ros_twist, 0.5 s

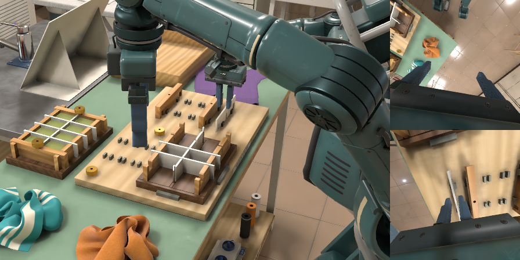R 253 -584 89, 0 0 -100, 91 -42 0, 18. L 469 117 447, 0 0 -100, 0 100 0, 110. Base. Camera 438 844 867, -6 -85 -52, -100 5 3

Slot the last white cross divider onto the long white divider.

right_twist: {linear: {x: -0.001, y: 0.002, z: -0.015}, angular: {x: 0.00, y: 0.00, z: -0.02}}
right_gripper: {position: 0.018}
left_twist: {linear: {x: 0.000, y: 0.000, z: 0.000}, angular: {x: 0.00, y: 0.00, z: 0.00}}
left_gripper: {position: 0.110}
cmd_vel: {linear: {x: 0.000, y: 0.000}, angular: {z: 0.000}}
